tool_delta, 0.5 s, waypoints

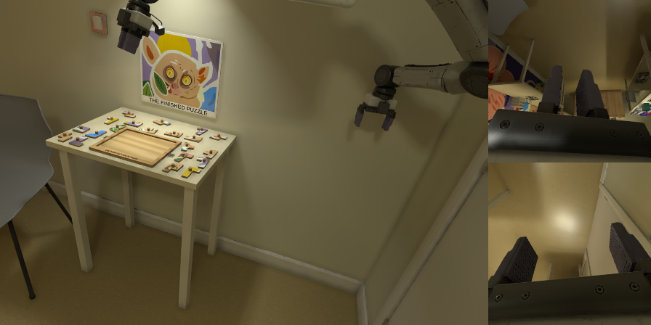R 516 333 992, 0 100 0, 100 0 -5, 94. L -334 182 947, -27 92 -29, 73 0 -68, 22. Base. Camera 1340, 7 49 87, 99 -14 0

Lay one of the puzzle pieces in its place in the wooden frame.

R500499500 L499499500500500500500 B526494421
